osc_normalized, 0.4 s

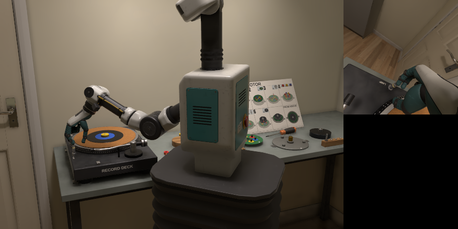R 664 -188 143, 0 0 -100, 81 59 0, 28, tips 15 25 125, 24 68 125, 6 68 125, -10 41 66, -21 40 59. Base. Camera -331 1024 716, 39 -87 -29, -91 -41 -1

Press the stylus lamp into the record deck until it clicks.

[-0.002, 0.002, -0.044, 0.000, 0.000, 0.000, 0.41, 0.000, 0.000, 0.000, 0.000, 0.000, 0.000, 0.000, 0.000, 0.000, 0.000, 0.000, 0.000, 0.000, 0.000, 0.000, 0.000, 0.000, 0.000]
